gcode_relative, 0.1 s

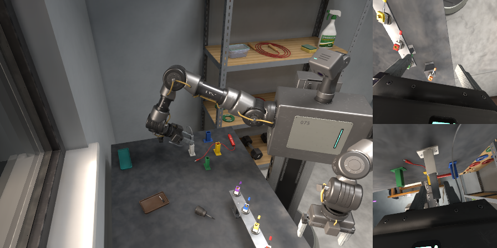R 20 -564 103, -38 73 -57, -89 -46 0, 44. L 527 -23 208, 0 0 -100, 0 100 0, 110. Base. Camera 1071 -319 975, -79 -20 -58, -24 97 -1

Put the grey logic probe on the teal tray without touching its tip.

T1 G91 G1 X-0.4 Y0.3 Z0.0 A0.0 B0.0 C0.0 S4.0
